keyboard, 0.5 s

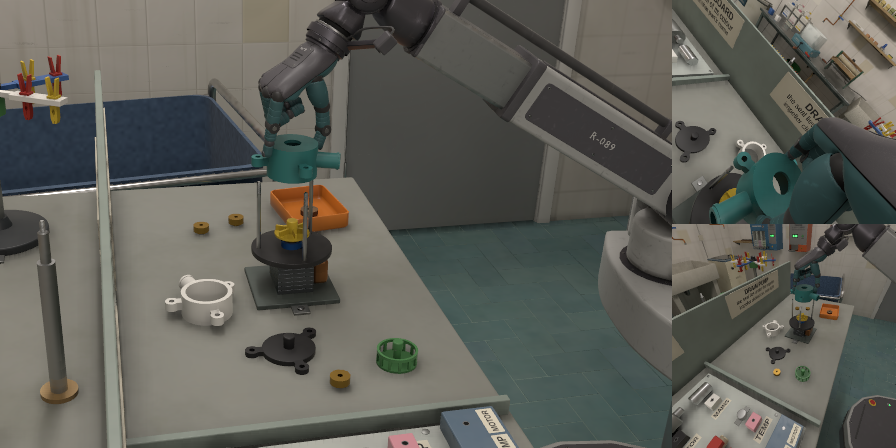R -44 445 1210, -1 100 0, -85 -1 -53, 37, tips 15 7 122, 15 85 123, 7 33 70, -8 28 64, -17 31 57. Base. Camera 667, 2 42 91, 100 -4 0

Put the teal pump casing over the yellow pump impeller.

> d3 f13 s2 x15
